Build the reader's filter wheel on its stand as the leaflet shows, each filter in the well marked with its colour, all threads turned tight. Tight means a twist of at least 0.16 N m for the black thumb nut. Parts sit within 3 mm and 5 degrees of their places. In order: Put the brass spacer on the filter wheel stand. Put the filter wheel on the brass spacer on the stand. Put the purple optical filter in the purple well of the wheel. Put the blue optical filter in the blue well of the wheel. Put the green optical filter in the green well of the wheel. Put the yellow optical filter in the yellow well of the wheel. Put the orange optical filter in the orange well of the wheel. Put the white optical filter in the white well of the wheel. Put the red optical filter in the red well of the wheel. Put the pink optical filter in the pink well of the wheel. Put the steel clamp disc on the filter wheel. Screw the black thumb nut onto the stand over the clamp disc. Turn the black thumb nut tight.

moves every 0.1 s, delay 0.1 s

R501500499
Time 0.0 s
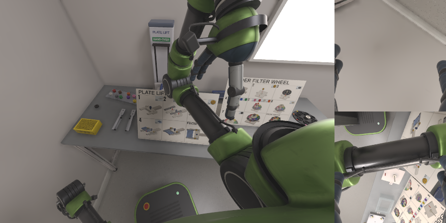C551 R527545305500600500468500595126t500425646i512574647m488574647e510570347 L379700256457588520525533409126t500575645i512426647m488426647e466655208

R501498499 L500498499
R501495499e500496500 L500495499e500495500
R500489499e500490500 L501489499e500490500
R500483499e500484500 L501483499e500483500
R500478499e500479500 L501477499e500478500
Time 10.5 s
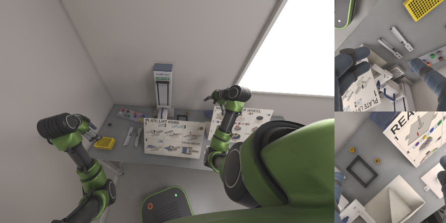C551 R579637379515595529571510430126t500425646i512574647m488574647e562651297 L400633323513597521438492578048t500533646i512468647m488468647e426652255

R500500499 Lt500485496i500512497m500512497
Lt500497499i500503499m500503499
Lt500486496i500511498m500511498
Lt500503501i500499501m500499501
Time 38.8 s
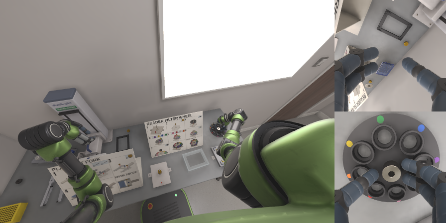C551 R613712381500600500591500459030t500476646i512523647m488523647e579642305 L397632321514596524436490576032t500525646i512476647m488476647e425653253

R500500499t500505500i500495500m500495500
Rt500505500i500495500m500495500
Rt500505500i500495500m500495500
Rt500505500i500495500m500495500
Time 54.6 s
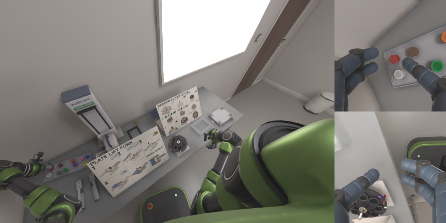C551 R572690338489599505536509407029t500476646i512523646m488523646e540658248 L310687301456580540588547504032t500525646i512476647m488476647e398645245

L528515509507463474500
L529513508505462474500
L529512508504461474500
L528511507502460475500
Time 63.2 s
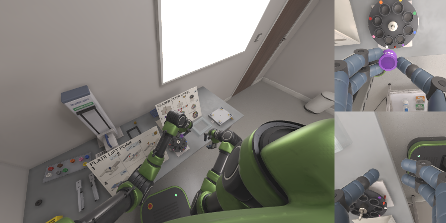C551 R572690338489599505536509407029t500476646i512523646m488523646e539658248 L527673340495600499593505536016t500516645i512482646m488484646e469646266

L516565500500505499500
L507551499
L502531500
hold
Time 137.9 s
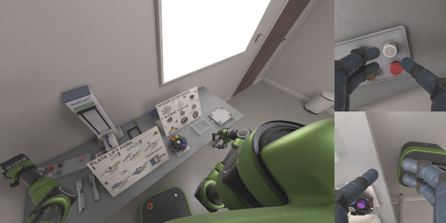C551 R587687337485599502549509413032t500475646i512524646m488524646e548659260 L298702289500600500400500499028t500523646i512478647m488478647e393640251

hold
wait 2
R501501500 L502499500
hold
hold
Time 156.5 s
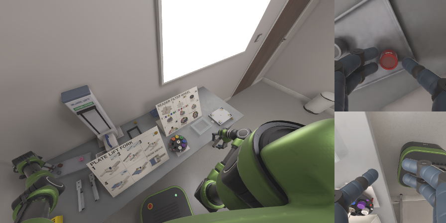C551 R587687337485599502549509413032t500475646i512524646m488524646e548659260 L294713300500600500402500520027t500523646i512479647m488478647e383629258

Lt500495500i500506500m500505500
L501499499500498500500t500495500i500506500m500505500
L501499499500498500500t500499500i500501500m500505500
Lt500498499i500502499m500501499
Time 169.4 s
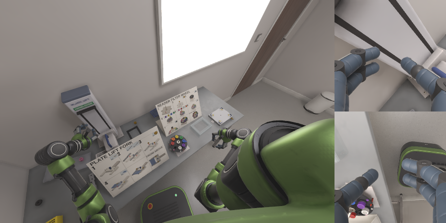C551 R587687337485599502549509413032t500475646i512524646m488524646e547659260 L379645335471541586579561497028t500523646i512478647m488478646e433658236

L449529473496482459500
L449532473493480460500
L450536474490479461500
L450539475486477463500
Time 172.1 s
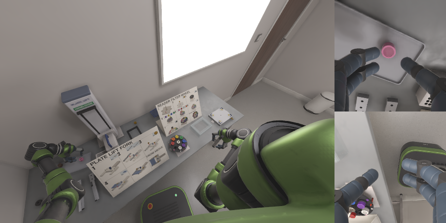C551 R587687337485599502549509413032t500475646i512524646m488524646e548659260 L340703317500600500576500565028t500523646i512478647m488478646e398641256

L501519497
L501521498
L501520499
L500516499
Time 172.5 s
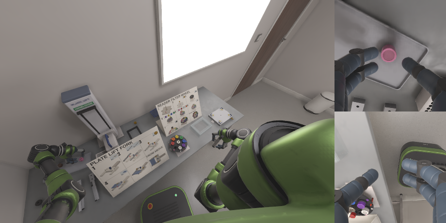C551 R587687337485599502549509413032t500475646i512524646m488524646e548659260 L341709316500600500573500568032t500525646i512476647m488476646e398641256

L500510499
hold
hold
hold
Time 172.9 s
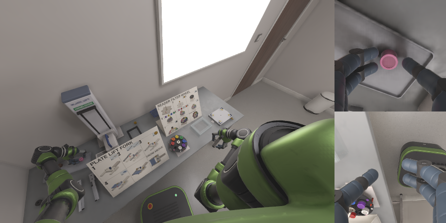C551 R587687337485599502549509413032t500475646i512524646m488524646e548659260 L340713316500600500573500568032t500525646i512476647m488476646e398641256

hold
L501500500500499500500t500494500i500506500m500505500
L501500500500498500500
Lt500494500i500506500
L501499499500498500500t500494500i500506500m500505500
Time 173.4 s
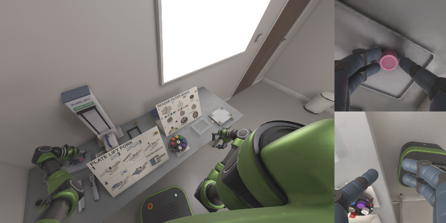C551 R587687337485599502549509413032t500475646i512524646m488524646e548659260 L341713316500600500572500569022t500519646i512481647m488480646e398641256

L501499499500498500500t500494500i500506500m500505500
Lt500499499i500501499m500505500
L500499499500498500500t500497498i500504498m500501499
L500499499500498500500t500493497i500506497m500503498
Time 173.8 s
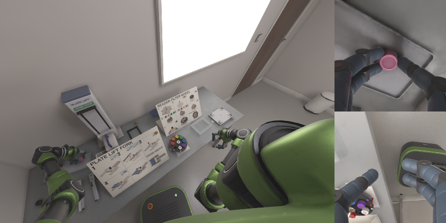C551 R587687337485599502549509413032t500475646i512524646m488524646e548659260 L341713316500600500571500571018t500518646i512483647m488483647e398641256

Lt500491497i500507498m500504498
L501499500500498500500
L501497500500498501500i500507498m500505499
L501493500
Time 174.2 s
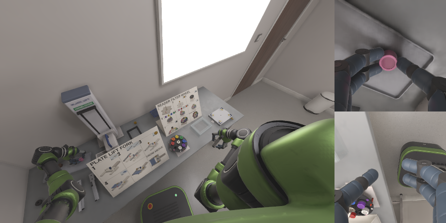C551 R587687337485599502549509413032t500475646i512524646m488524646e548659260 L341713316500600500569500572017t500516645i512483647m488483646e399641256

L501482499501501500500i500508497
L501469499502503499500t500492497m500506498
L501452498506500498500
L502437498510494496500
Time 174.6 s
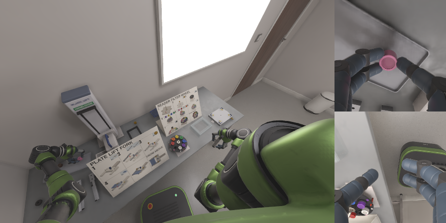C551 R587687337485599502549509413032t500475646i512524646m488524646e548659260 L341705316501600502570498571016t500516645i512483647m488483646e400642255

L505425496513489495500
L509418496513488494500
L517416495512488494500
L526417496511490494500
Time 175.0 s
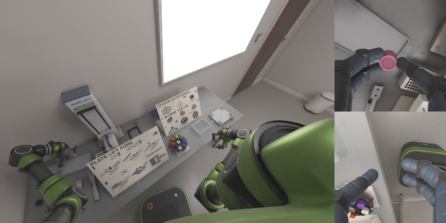C551 R587687337485599502549509413032t500475646i512524646m488524646e548659260 L343681316504599516561485578016t500516645i512483647m488483646e402646250

L540424498509491494500
L553433500508493495500
L567446503506495496500
L576458506505497497500
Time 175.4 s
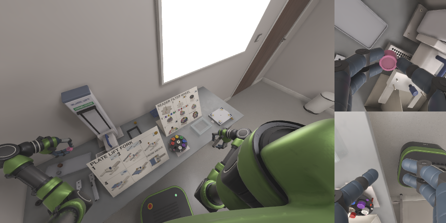C551 R587687337485599502549509413032t500475646i512524646m488524646e548659260 L357659316507596526553474581016t500516645i512483647m488483646e409649247

L582467510
L584473512502500498500
L585477515
L585479516500502499500
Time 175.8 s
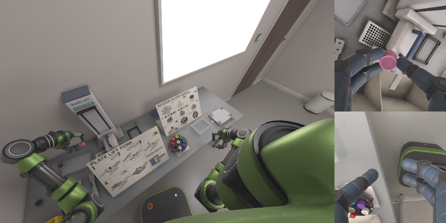C551 R587687337485599502549509413032t500475646i512524646m488524646e547659260 L382649320508596528551472581016t500516645i512483647m488483646e420654245

L585479517499503500500
L585479517498505501500
L585479517498506501500
L585479517497506501500
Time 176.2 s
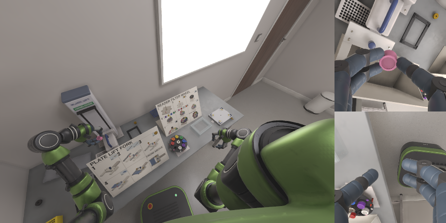C551 R587687337485599502549509413032t500475646i512524646m488524646e547659260 L409643326508596526555474579016t500516645i512483647m488483646e429655247

L585480516496507502500
L585481516496507502500
L585483515495508503500
L586486515495509503500
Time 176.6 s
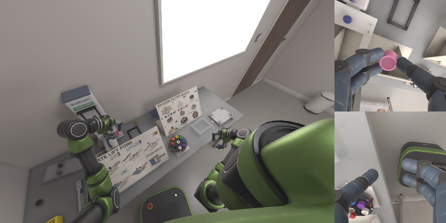C551 R587688337485599502549509413032t500475646i512524646m488524646e547659260 L435637331507598521561480576016t500516645i512483647m488483646e435654254

L586490513495509503500
L587494512495509503500
L587500510495509502500
L587506509494510502500
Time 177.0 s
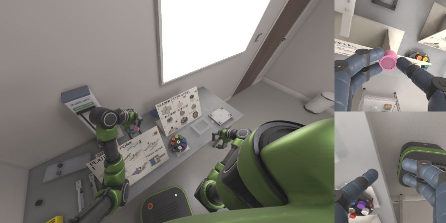C551 R587688337485599502549509413032t500475646i512524646m488524646e547659260 L463635336504599514569487571016t500516645i512483647m488483646e445651263

L585515507494510502500
L582524506494509502500
L578536503495509502500
L572546502496509502500
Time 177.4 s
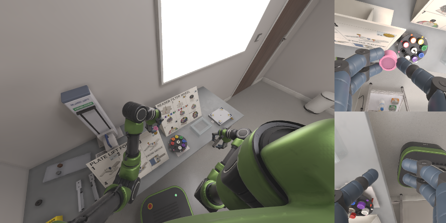C551 R586688337485599502549509413032t500475646i512524646m488524646e547659260 L489642338503600506576494564016t500516645i512483647m488483646e456649266

L564556500496509502500
L555565499496508501500
L544573498497507501500i500508498m500507498
L534578498498506500500
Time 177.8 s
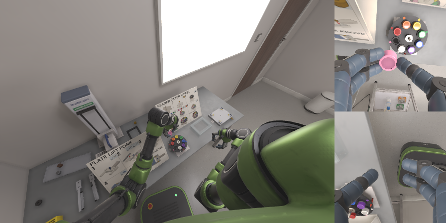C551 R586688337485599502549509413032t500475646i512524646m488524646e547659260 L508660338500600501582499557016t500516645i512483647m488483646e461650261

L523577497499505500500
L515572498500504500500
L507561498500503500500
L503550499
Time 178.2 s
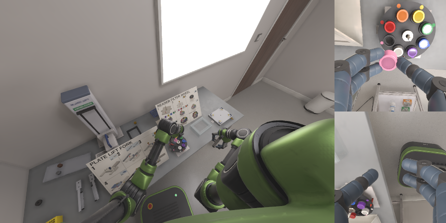C551 R586688337485599502549509413032t500475646i512524646m488524646e547659260 L515683338499600500585501553016t500516645i512483647m488483646e460652256

L500540498
L499535498501501499500
L499532499
L498529499
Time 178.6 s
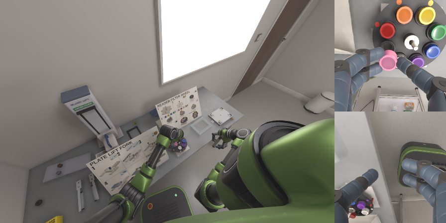C551 R586688337485599502549509413032t500475646i512524646m488524646e547659260 L515696338500600500586500552016t500516645i512483647m488483646e459653254

L499521499
hold
hold
hold
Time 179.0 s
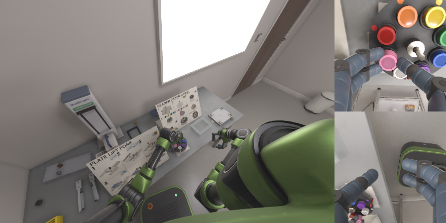C551 R586688337485599502549509413032t500475646i512524646m488524646e547659260 L515701338500600500586500552016t500516645i512483647m488483646e459653253

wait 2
L499499499
L498499499
L498499498
L498499498
hold
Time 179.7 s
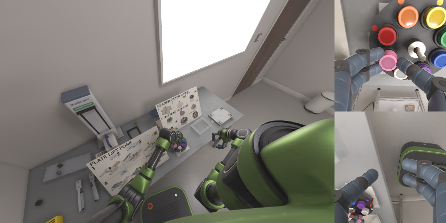C551 R586688337485599502549509413032t500475646i512524646m488524646e547659260 L515701338500600500586500552016t500516645i512483647m488483646e458653253

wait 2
L500502497500500502500
L501504496499500504500
L501506496
L501506497
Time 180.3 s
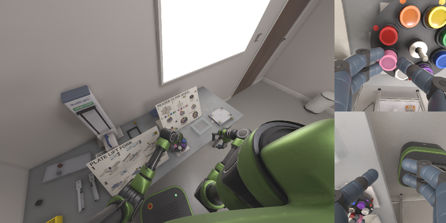C551 R586688337485599502549509413032t500475646i512524646m488524646e547659260 L515702337498600500586502552016t500516645i512483647m488483646e459653253

L500507498
L499507498
L499506498
hold
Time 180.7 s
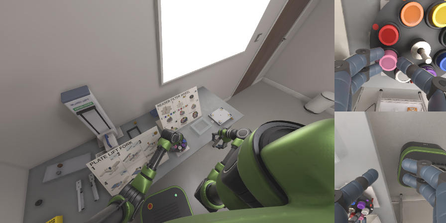C551 R586688337485599502549509413032t500475646i512524646m488524646e547659260 L515704337496600499586503551016t500516645i512484647m488483646e459653253

hold
hold
Lt500493498i500508497m500507497
hold
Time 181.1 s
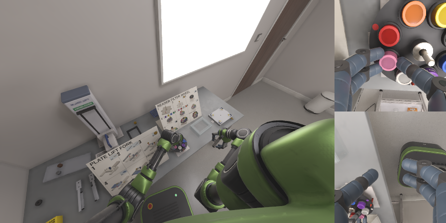C551 R586688337485599502549509413032t500475646i512524646m488524646e547659260 L515705337497600499586503552016t500516645i512484647m488483646e459653253

Lt500496499i500504499m500504499
L500499499500499500500t500500499i500500501m500500501
L500499499500498500500t500501499i500498500m500498500
Lt500502500i500497500m500497500
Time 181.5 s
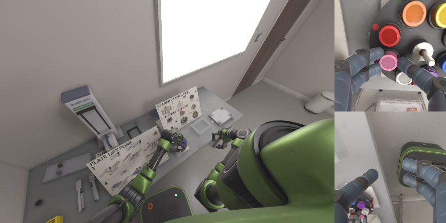C551 R586688337485599502549509413032t500475646i512524646m488524646e547659260 L515705337497600499585503552019t500518645i512482648m488482647e459653253

L499499499501498500500t500503500i500496499m500496499
L499499499501498500500t500503500m500496500
L499498499500498500500t500503500i500497500m500498500
L499497499500498500500i500498500
